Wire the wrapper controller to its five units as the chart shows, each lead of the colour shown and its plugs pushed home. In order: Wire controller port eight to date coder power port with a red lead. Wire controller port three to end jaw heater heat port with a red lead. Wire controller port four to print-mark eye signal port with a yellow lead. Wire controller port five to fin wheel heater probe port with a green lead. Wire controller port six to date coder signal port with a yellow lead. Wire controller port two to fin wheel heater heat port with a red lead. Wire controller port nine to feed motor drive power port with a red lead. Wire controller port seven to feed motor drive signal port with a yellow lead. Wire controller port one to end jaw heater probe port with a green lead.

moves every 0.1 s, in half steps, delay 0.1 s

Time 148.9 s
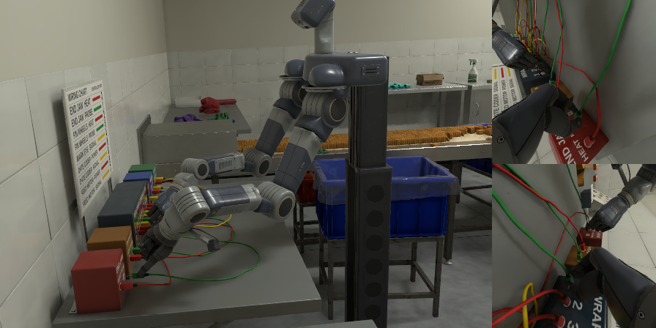C515 R425633568429570493509500400002t516534624i517558625m507545562r490543556l478542551e505606657 L431634509432568472509470405002t515466624i516442625m507455563r490457556l478458551e516606551

R496500500500498498500 L498498502
R490500499500496496500 L492496501
R488500501 L490496501500498498500
R488500501 L490498501
R488498501 L488498501498500500500
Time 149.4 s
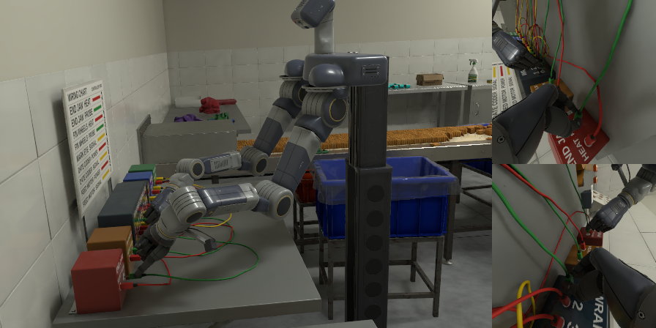C515 R423634567431572492511500401002t516534624i517558625m507545562r490543556l478542551e503604656 L429634508433568472510470405002t515466624i516442625m507455563r490457556l478458551e515605550

R488496501 L488496501
R490498503500500500500 L490496501
hold
hold
hold
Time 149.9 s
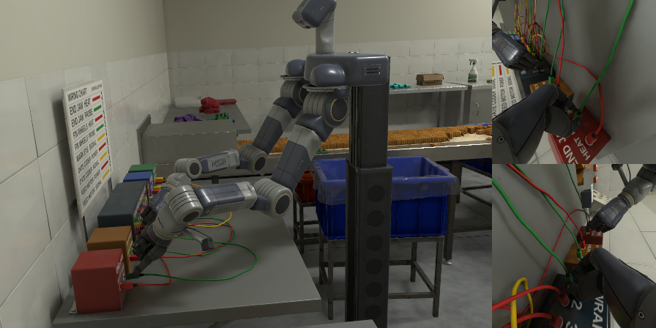C515 R421634567431572492512500401002t518534624i517558625m507545562r490543556l478542551e501602655 L427634508433568471509470405002t516465624i516442625m507455563r490457556l478458551e513604550

hold
hold
R498498504
Rt501519493i503481491 Lt502481493i503518493
Rt502526489i504474487 L496498500500502500500t503474489i505525489
